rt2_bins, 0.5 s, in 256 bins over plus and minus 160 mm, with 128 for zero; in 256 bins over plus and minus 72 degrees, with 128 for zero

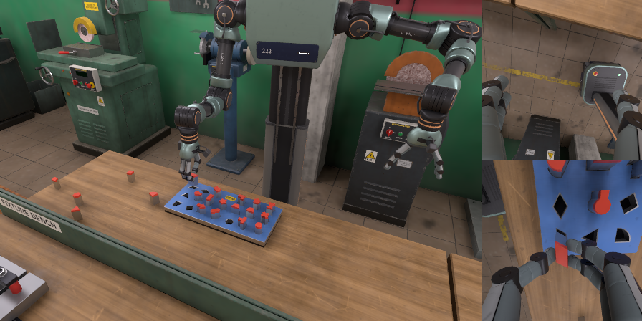R 454 -267 77, 2 -1 -100, 99 -15 2, 9, tips 0 -14 145, 12 13 146, -12 13 146. L 369 466 190, 0 0 -100, 0 -100 0, 126, tips 0 75 145, 12 -74 147, -12 -74 147. Base. Camera 1303 161 730, -82 -23 -53, -28 96 0

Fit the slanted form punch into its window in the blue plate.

0 128 127 128 128 128 128 255 128 128 128 128 128 128 128 128 128 128 128 128 128 128 128 0 128 128 128 128 128 128 128 128 128 128 128 128
